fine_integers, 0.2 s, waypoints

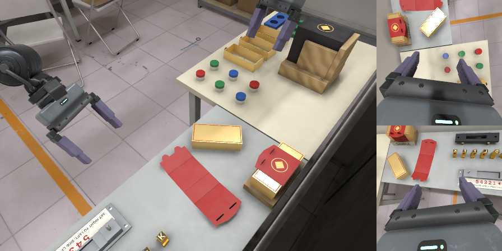R 363 -338 176, 62 20 -76, 27 -96 -3, 94. L 458 137 240, -1 -47 -88, -95 29 -14, 94. Camera 729 -435 611, -45 45 -77, 73 69 -2
36333,-33793,17648,-28082,-3746,-10375,9400,45847,13702,23984,16215,-22711,5574,9400

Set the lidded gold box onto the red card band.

36214,-33718,15848,-28080,-3749,-10367,9400,45847,13702,22284,16218,-22712,5565,9400
